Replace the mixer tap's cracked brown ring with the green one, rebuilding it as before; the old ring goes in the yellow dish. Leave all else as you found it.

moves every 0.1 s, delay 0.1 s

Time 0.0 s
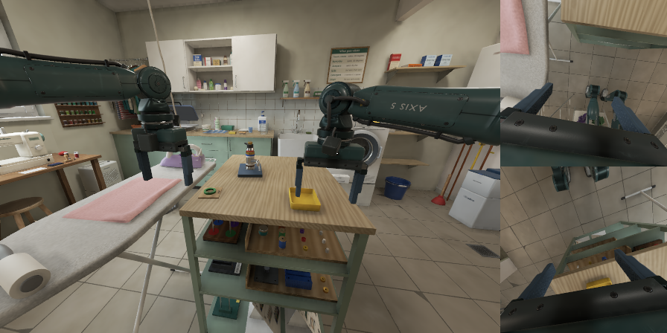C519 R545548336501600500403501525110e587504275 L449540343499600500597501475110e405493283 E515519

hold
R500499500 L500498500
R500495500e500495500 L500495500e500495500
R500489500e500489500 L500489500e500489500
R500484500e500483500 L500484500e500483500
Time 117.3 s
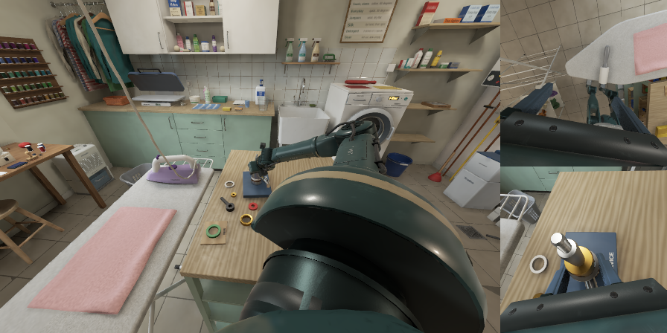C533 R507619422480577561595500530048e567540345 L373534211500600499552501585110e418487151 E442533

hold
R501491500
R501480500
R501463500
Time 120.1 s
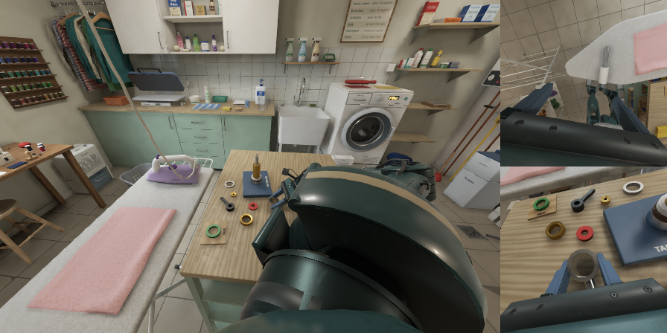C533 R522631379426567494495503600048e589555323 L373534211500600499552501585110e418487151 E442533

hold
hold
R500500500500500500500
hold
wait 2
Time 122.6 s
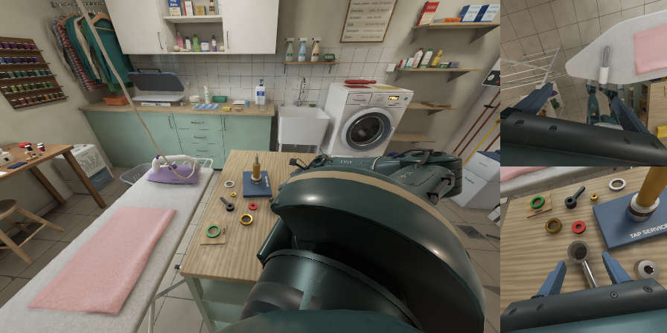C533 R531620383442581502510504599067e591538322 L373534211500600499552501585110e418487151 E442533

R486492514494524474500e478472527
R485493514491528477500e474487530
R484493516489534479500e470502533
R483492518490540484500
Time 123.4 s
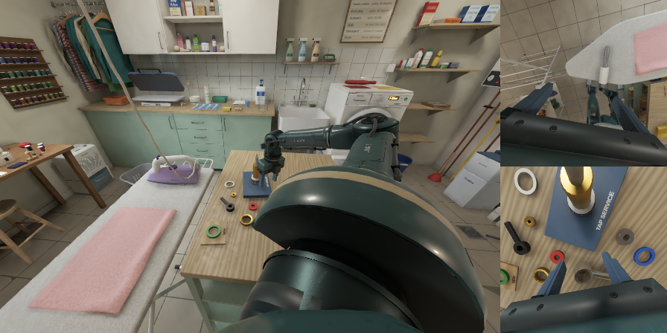C533 R517613397494599511591501542067e572536341 L373535211500600499552501585110e418487151 E442533

R481494516525538504500
R482495516529534501500
R482495516532531497500
R481494516530526495500
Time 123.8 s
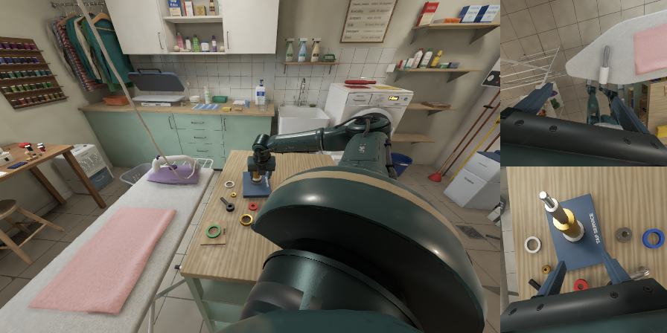C533 R509611404506588547599498490067e567539345 L373534211500600499552501585110e418488151 E442533

R484494514523518496500
R490495510514510497500
R496498504506504499500
hold
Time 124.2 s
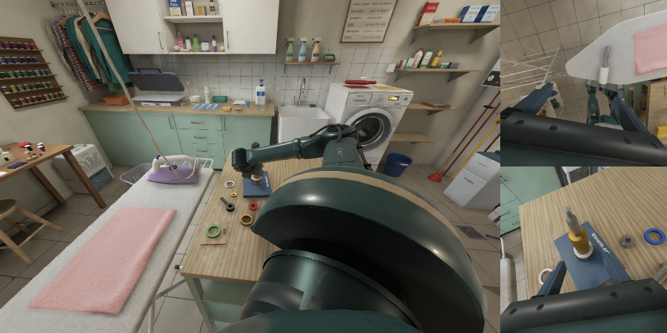C533 R503609408523571567594500467067e558544350 L373534211500600499552501585110e418487151 E442533

hold
R500500500
R501503504
R504511510
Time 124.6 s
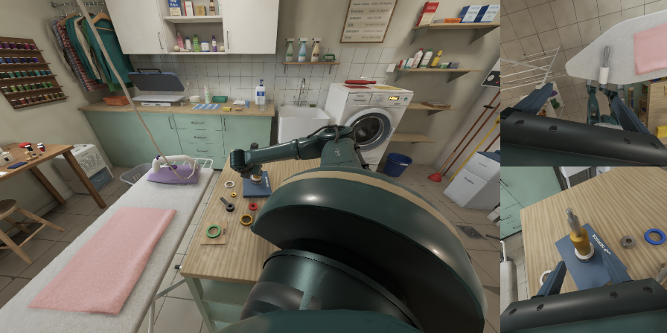C533 R503609409523571567594501467067e558544350 L373534211500600499552501585110e418487151 E442533

R507519517
R508523522
R509523522
R507520518500500499500
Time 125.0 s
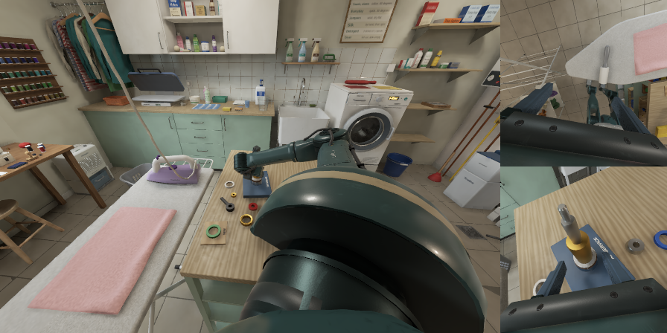C533 R507618417523571566594500466067e555547351 L373534211500600499552501585110e418487151 E442533

R505514513
R503509509
R503505506
hold
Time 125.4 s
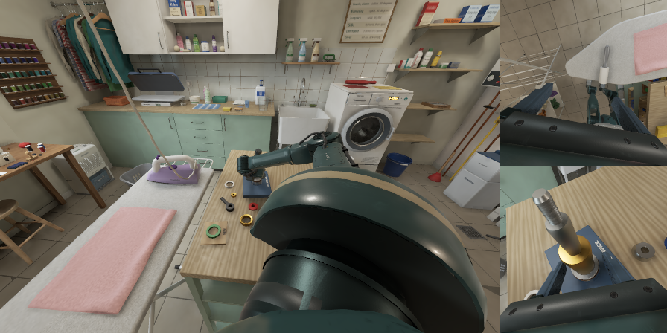C533 R508623422524571566594500466067e552549351 L373534211500600499552501585110e418487151 E442533

hold
R499500499500500500476
R500500500
hold
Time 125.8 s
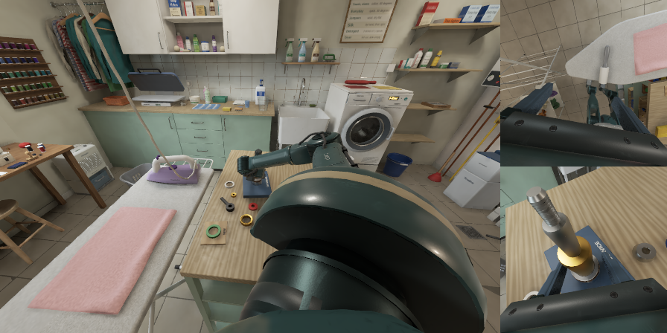C533 R508623422524571566594500466056e552549351 L373534211500600499552501585110e418487151 E442533

R500500500
hold
hold
hold
R500500500500500500490
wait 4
R500491500
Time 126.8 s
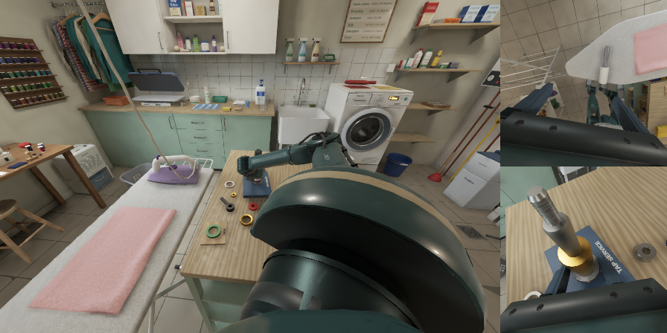C533 R508623422524571567594500466049e552549351 L373534211500600499552501585110e418487151 E442533

R500481500
R500466500
R500455500
R500448500
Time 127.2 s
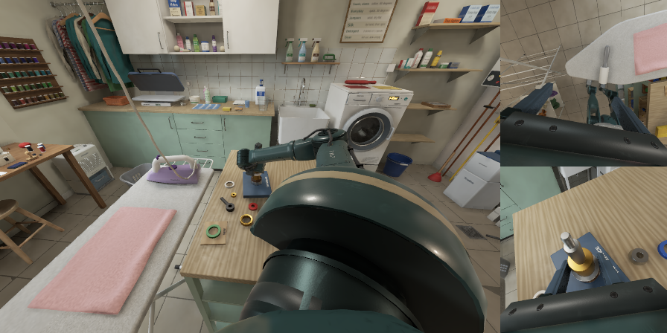C533 R508610422524571567594500466049e556545350 L373534211500600499552501585110e418487151 E442533

R500447500
R500449500
R501454500
R504464502
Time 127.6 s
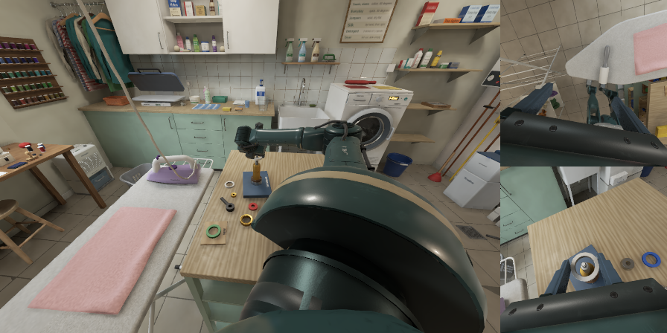C533 R508588422524571567594500467049e560541349 L373534211500600499552501585110e418487151 E442533

R510476506
R521490513
R532501520500500501500
R540511523
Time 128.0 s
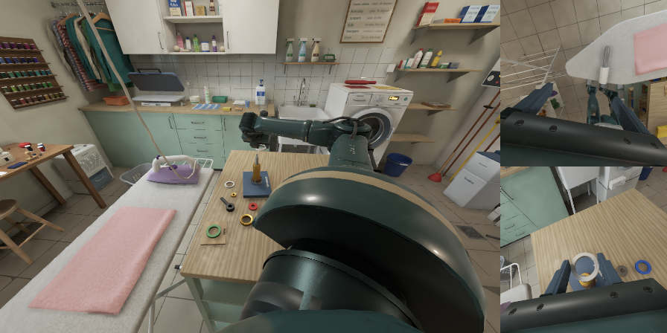C533 R516583427524571566594500466049e565539347 L373534211500600499552501585110e418487151 E442533

R542517524e512498494
R541523524e508500496
R538528522e504501499
R533535519e499501501
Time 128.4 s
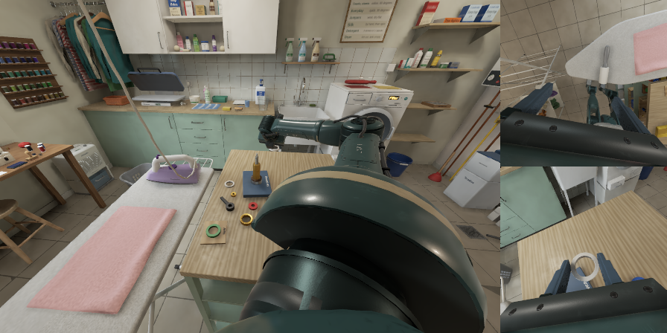C533 R533591437524571566594500466049e568537344 L373534211500600499552501585110e418487151 E442533

R528541515e494504504
R521546512e490508507
R515549509
R510551506
